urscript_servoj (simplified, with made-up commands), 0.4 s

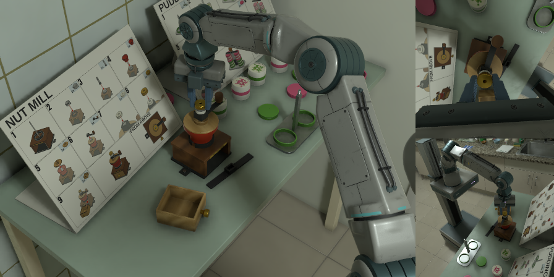R joints 30 51 34 65 -27 71 -119, 687 -135 190, 0 0 -100, -85 -53 0, 29. Torso joints 545. Camera -113 550 1095, 54 -47 -70, -67 -74 -1
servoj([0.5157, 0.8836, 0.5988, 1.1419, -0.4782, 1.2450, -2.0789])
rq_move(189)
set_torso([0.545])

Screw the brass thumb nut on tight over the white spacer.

servoj([0.4214, 0.8438, 0.3992, 1.1445, -0.3158, 1.2095, -1.2468])
rq_move(255)
